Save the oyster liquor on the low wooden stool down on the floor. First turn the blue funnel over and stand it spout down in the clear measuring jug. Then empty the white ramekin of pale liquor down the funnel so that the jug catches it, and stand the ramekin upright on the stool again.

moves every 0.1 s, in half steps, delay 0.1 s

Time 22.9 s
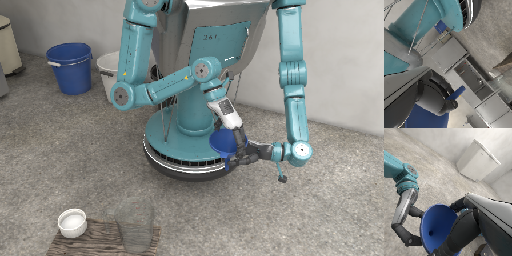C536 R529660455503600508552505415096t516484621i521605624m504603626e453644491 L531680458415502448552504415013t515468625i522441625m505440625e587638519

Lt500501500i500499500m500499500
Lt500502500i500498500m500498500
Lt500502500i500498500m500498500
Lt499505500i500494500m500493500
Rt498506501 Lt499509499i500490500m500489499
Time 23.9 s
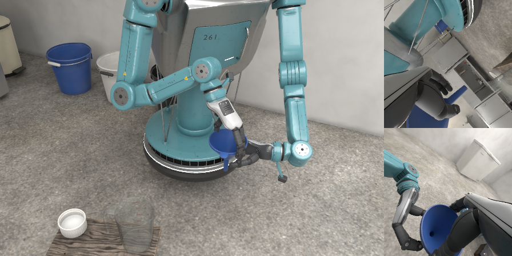C536 R529660455503600508552505415096t515484620i521605624m504602626e453644491 L530680458415503448552504415034t515478625i521429625m505428625e587638520

R482500489 L516502511
R463502479500502500500 L534500520
R439506471500508500500 L551498529e540514539
R420512469498514502500 L558498535e553510542
R406518468498520502500 L553498532e552504537
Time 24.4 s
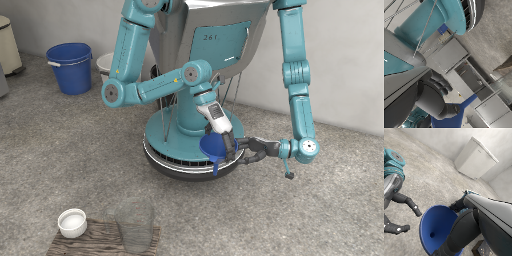C536 R515662448503600507546505411096t515483620i522605625m504602626e442641492 L542680465415503448552504415034t515478625i521429625m505428625e594641527

R402522466498522502500 L540498525e542498524
R400524467496524503500t501507502i499488503 L521498512
R398522469496526503500 L507500505
R398522467496526503500
R400522467497526505500
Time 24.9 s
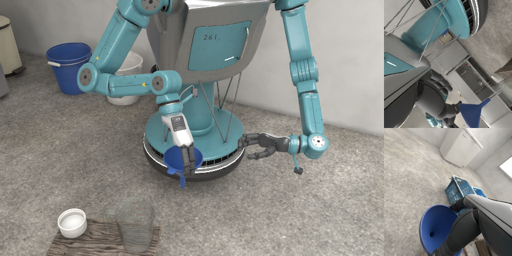C536 R491668440503600505527504404096t516484620i521605625m504602626e423633501 L545680467415503448552504415034t515478625i521429625m505428625e600640531

R400524469497526505500
R400524469496524503500e456466527
R404522470496522503500e464468523
R415518472497522505500t499506501i499487503m501498500e475478519
R433514479498518502500
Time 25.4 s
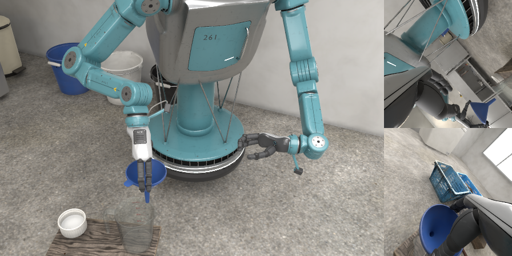C536 R464674431500600502504502400096t516484620i521604625m504602626e413625508 L545680467415503448552504415034t515478625i521429625m505428625e600640530

R450512485498512502500
R474506493
hold
R500500500500502500500
R500500500
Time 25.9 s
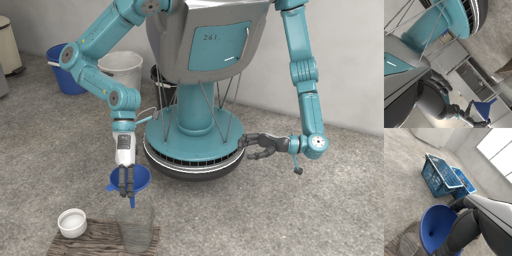C536 R459675430500600501500501400096t516483620i521604625m505602626e411624510 L545680467415503448552504415034t515478625i521429625m505428625e600640531

hold
R500512500498500500500
R500532500496500501500
R500556502494500499500
R502578502493500497500
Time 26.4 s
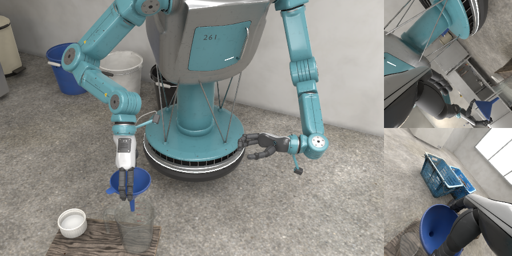C536 R459683430500600498499498400096t516483620i521604625m505602626e414626512 L545680467415503448552504415034t515478625i521429625m505428625e600640531

R500590500493500497500
R500592500
R500580502496500499500
R502562500
R500546500
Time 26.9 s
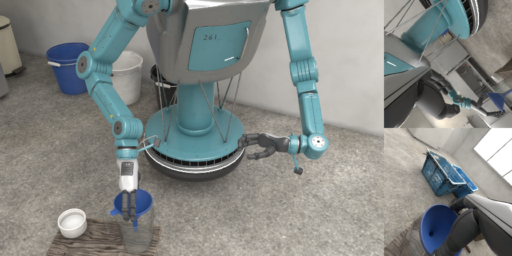C536 R460704430502600495499495400096t516483620i521604625m505602626e422634516 L545680467415503448552504415034t515478625i521429625m505428625e600640531

R500534500
R500522502
R500510500
hold
hold
hold
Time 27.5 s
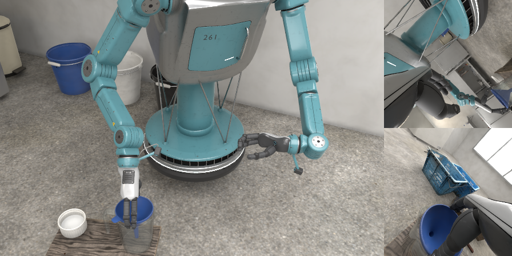C536 R460708430502600495499495400096t516483620i521604625m505602626e425635516 L545680467415503448552504415034t515478625i521429625m505428625e600640531

Rt500503501i499494502m500499500
Rt500499500i500499500m500499500
Rt500499499i500501500m500501500
Rt500499499m500502500
Rt499500499i500502499m500503500
Rt500499499i500502499m500504499
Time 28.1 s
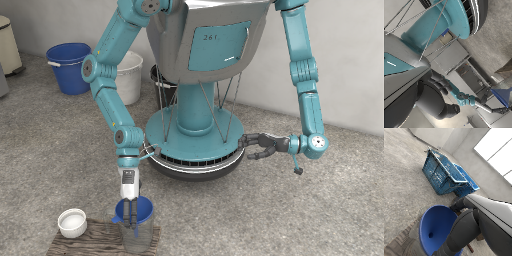C536 R460708430502600495499495400096t515480618i521605624m505604626e425635516 L545680467415503448552504415034t515478625i521429625m505428625e600640531

Rt502493496i500511494m500513493
Rt502491494i500515492
Rt497493495i500514492m500510494
Rt498498498i500510494
Rt500502501i500507495
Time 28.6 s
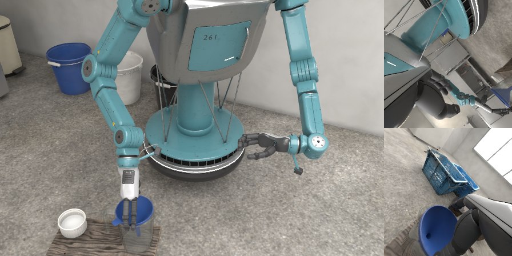C536 R460708430502600495499495400096t514471613i521615620m505617619e425635516 L545680467415503448552504415034t515478625i521429625m505428625e600640531

Rt501504503i500505496
R500490500i501504497
R500472500i501504497
R490454502501500504500t500501501
R477442507502500508500i500504497e461470500
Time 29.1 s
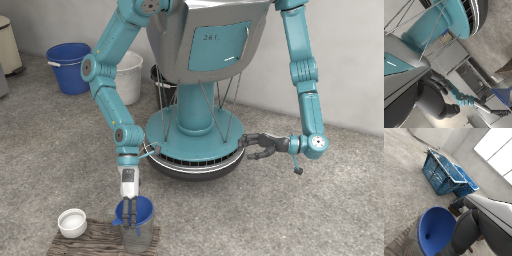C536 R459702430501600495499495400096t515475616i521617619m505618618e422634516 L545680467415503448552504415034t515478625i521429625m505428625e600640531

R454452513503500516500i500504497
R428482518503502524500
R413508523504502530500
R409518524504502532500
R407520525504504532500
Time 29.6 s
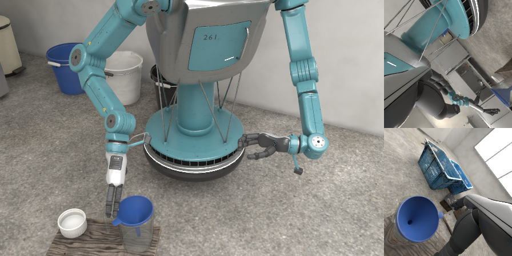C536 R440698435480598497499497400096t515476617i521617619m505618618e414627519 L545680467415503448552504415034t515478625i521429625m505428625e600640530

R407522525502504532500
R409524524502502532500
R409524526504502532500e494492509
R413534523504504532500e501500504
R421550522503504528500
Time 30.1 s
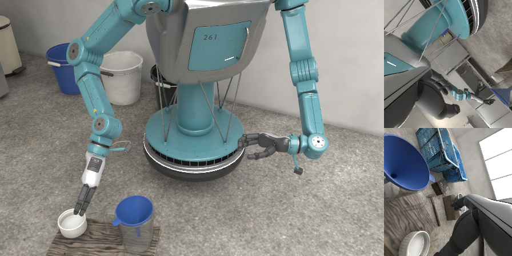C536 R415705441453588501497499400096t515476617i521617619m505618618e413625523 L545680467415503448552504415034t515478625i521429625m505428625e600640531

R440564516502502522500
R459574510501500514500
R478570504500500508500
R493556504
R500534502
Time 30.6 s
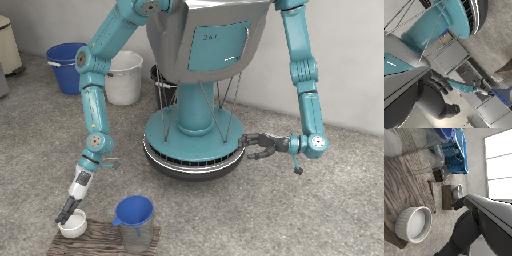C536 R404721443442582502496500400096t515476617i521617619m505618618e422633520 L545680467415503448552504415034t515478625i521429625m505428625e600640531

R502516502
hold
hold
hold
hold
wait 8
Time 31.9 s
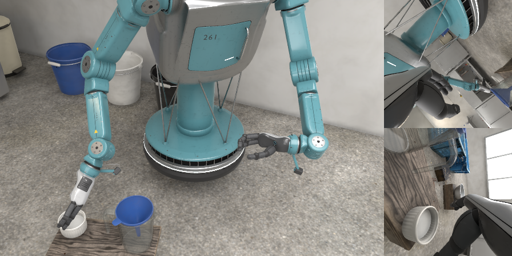C536 R405723444443582502496500400096t515476617i521617619m505618618e423634520 L545680467415503448552504415034t515478625i521429625m505428625e600640530

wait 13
R498516500t500502501i500494502m500498502
R498534500t500506503i500494502m500495503
R498546500i500496501m500495503
R500548500m500496502
R502544502i500503498m499500500
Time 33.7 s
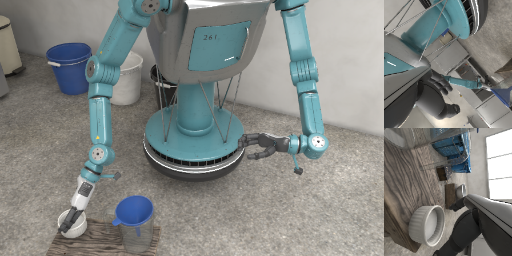C536 R404732444442582502496500400096t515481619i521608623m505613621e429638516 L545680467415503448552504415034t515478625i521429625m505428625e600640531

R500536500i500501499m500499500
R498530500i500502498m500499501
R500526500i500502498m500499501
R502518500i501506497
Ri501507496
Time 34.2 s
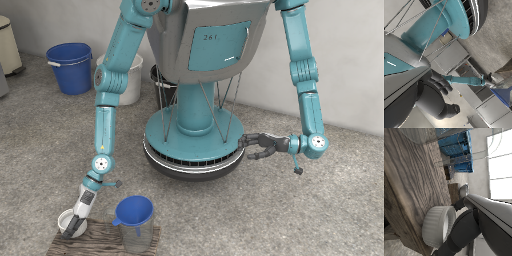C536 R404739444443582502496500400096t515482620i521606624m504612622e435641510 L545680467415503448552504415034t515478625i521429625m505428625e600640531

Ri501508496
Ri500506497
hold
Rt500505503i500491503m500494503
Rt500510505i500486503m500489503
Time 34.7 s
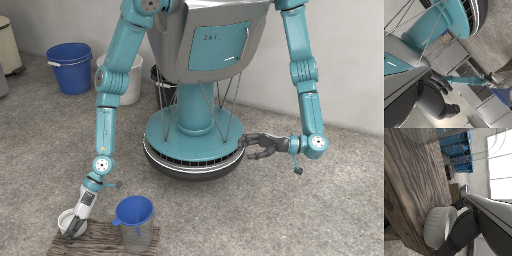C536 R404740444443582502496500400096t515484621i521604625m504609624e435641510 L545680467415503448552504415034t515478625i521429625m505428625e600640531

Rt500512504i500487501m500488502
Rt501512502i500503499m500489501
Rt500497499m500489500
Rt500493498m500487500
Rt500495499i500500501m500493500
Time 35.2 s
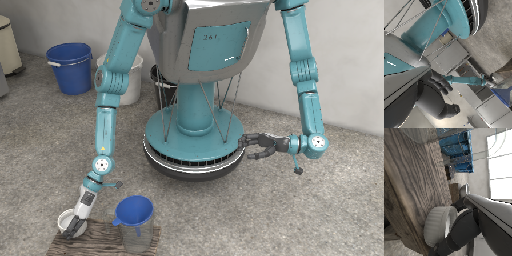C536 R404740443443582502496500400095t515488623i521604625m504592625e435641510 L545680467415503448552504415034t515478625i521429625m505428625e600640530

Rt500518503i500490502m500499500
Rt500533503i500483503m500498500
Rt501539502i499480503m500494500
R498492500t500531500m500489499
R500478500i499484501
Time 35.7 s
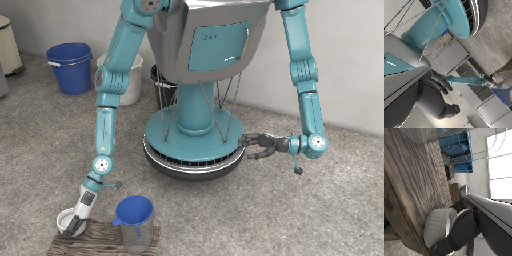C536 R404739444443582502496499400082t515497625i521596627m504593625e435641511 L545680467415503448552504415034t515478625i521429625m505428625e600640530

R498460500i499484501
R500448500i499485501e458476533
R500436500
R502426500
R504416499
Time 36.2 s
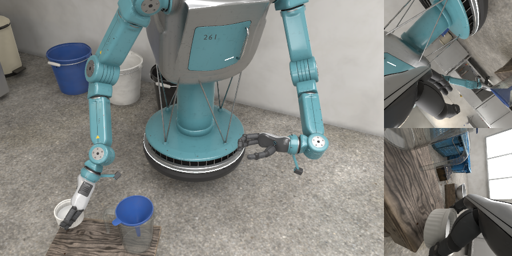C536 R404723444443582502496500400082t515497624i521595627m504592625e424635519 L545680467415503448552504415034t515478625i521429625m505428625e600640530

R508410498
R517408495
R531412492502500498500e461464510
R549420488501500496500e474474501
R565434487499500496500e491492496
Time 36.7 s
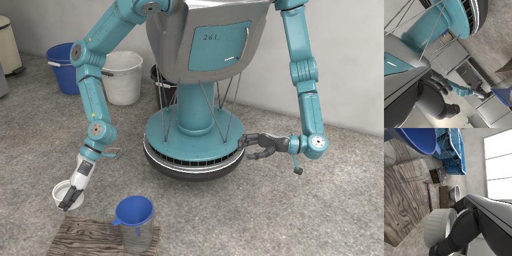C536 R413700442444583503496500400082t515496624i521595627m504592625e414625524 L545680467415503448552504415034t515478625i521429625m505428625e600640530

R578450484499500494500
R586468481499500494500
R590480480499500494500
R592492482499500494500
R594498481501500494500
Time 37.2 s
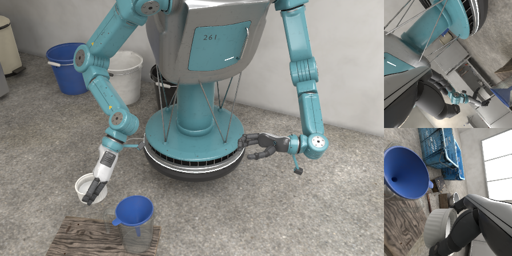C536 R436695438449586502496500400082t515497624i521595627m504592625e420632521 L545680467415503448552504415034t515478625i521429625m505428625e600640531

R594500481500500492500
R592498480498500492500e551536471
R592500482498500492500e553532471
R588500483499500494500
R582500484501500494500
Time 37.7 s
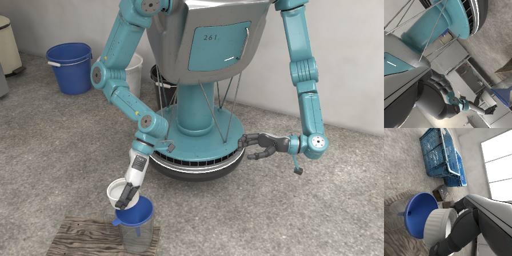C536 R460695433454589502496500400082t515497624i521595627m504592625e435641514 L545680467415503448552504415034t515478625i521429625m505428625e600640531

R573500486501500494500
R561498488
R549498490499498496500
R539500492
R526500495500500498500
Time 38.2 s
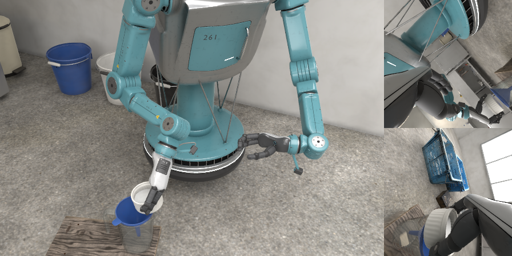C536 R474695431457590502496500400082t515497624i521595627m504592625e446645509 L545680467415503448552504415034t515478625i521429625m505428625e600640531

hold
hold
Ri499487501m501491500
hold
hold
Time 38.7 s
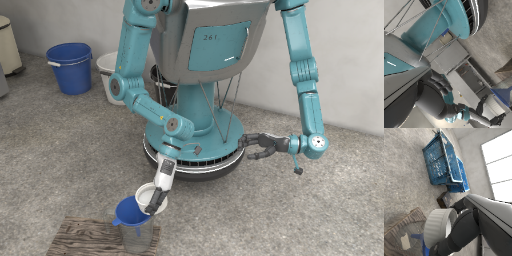C536 R474695431458591502496500400082t515497624i521595627m504592625e447646509 L545680467415503448552504415034t515478625i521429625m505428625e600640531

hold
hold
hold
hold
hold
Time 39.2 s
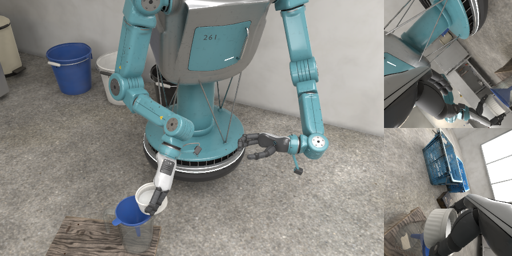C536 R474695431458591502496500400082t515497624i521595627m505592626e447646509 L545680467415503448552504415034t515478625i521429625m505428625e600640531

hold
hold
hold
hold
hold
